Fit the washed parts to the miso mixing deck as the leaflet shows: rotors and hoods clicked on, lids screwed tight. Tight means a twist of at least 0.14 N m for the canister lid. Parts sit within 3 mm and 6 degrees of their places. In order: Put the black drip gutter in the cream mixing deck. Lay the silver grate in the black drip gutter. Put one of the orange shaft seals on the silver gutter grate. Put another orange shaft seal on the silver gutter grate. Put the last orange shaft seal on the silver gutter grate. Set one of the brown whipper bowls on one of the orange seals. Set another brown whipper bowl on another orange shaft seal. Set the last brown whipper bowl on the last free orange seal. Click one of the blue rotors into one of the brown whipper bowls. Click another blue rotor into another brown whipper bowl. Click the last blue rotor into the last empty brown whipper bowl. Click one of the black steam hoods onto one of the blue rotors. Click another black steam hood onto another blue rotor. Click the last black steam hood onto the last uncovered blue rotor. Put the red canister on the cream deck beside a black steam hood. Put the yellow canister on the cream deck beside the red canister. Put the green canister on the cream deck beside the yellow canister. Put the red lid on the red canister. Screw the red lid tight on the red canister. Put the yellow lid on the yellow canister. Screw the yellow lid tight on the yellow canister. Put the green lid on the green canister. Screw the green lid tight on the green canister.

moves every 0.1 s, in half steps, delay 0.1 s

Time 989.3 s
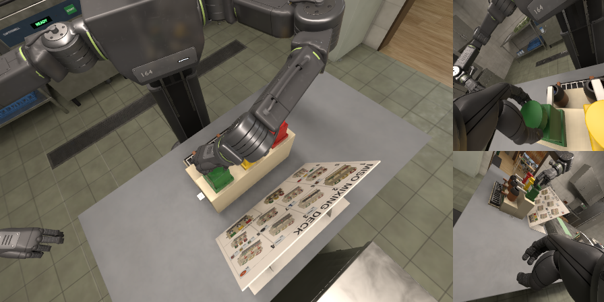C562 R372636268500600500600500506022t513522604i520557605m506556605r491534555l482533550e326581334 L478624312501600499596498473046t512489604i520431605m505430605r492464547l482465542e539571367

hold
hold
hold
L502500504501504497500t502482497i498511499m501510498
L502500504499506498500t501494500i499504500m500504500
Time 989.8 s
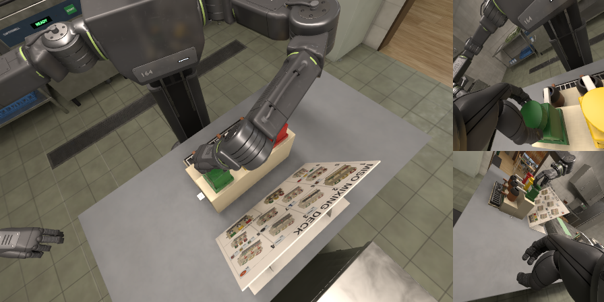C562 R372636268500600500600500506022t513522604i520557605m506556605r491534555l482533550e326581334 L478624312501600499594499465046t512489604i520431605m505430605r492464547l482465542e536571364

L502500504499502498500t500501500i500499500m500499500
L502500504500490500500t500501500
L502500504500450500500t500501500i500498500m500498500
L502500504500408500500t500501500i500497500m500497500e545472549
L500498504498376501500t500505500i500495500m500496500r500501501l500500501
